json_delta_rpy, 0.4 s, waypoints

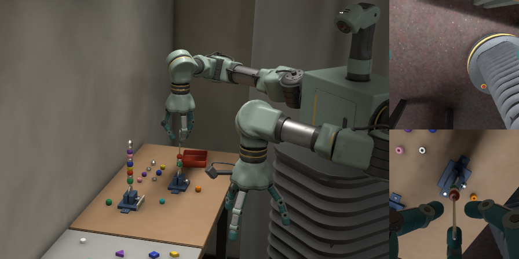R 339 -430 176, 0 0 -100, -71 70 0, 28, tips 0 -22 147, 19 11 146, -18 11 147. L 495 170 202, 0 0 -100, 0 -100 0, 142, tips 0 82 147, 71 -41 147, -71 -41 147. Base. Camera 1225 1135 844, -49 -81 -34, -86 51 2

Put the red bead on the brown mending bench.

{"right": {"position": {"x": 0.2, "y": -0.1, "z": -62.3}, "rotation": {"roll": 0.0, "pitch": -0.1, "yaw": 0.0}, "thumb": {"thumb_x": 0.0, "thumb_y": -0.7, "thumb_z": 0.2}, "index": {"index_x": -0.1, "index_y": 0.2, "index_z": 0.0}, "middle": {"middle_x": 0.5, "middle_y": -0.2, "middle_z": -0.4}}, "left": {"rotation": {"roll": -0.1, "pitch": 0.0, "yaw": 0.0}}, "base": {"forward": 0.1, "left": 0.2, "turn_left": 0.0}}
